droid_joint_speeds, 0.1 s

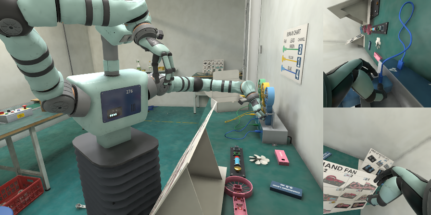R joints 145 56 -92 109 -111 103 -123, 431 -52 414, 0 0 -100, 99 -15 0, 35, tips 12 15 104, 18 63 106, 4 63 105. L joints -7 80 14 67 -73 68 41, 428 656 106, 54 29 -79, -44 90 4, 14, tips 14 -21 90, 14 -57 92, 5 -37 62. Torso joints 222. Base. Camera 822 -398 485, -73 63 -27, 66 74 -7

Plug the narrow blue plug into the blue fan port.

[0.01, 0.01, 0.00, 0.01, 0.00, 0.00, 0.00, 0.56, 0.000, 0.000, 0.000, 0.000, 0.000, 0.000, 0.000, 0.000, 0.000, -0.99, 0.11, 0.94, 0.69, 0.20, -0.16, 0.54, 0.84, 0.010, -0.011, 0.001, 0.000, 0.000, 0.000, 0.000, 0.000, 0.000, 0.000, 0.000, 0.000, 0.00]
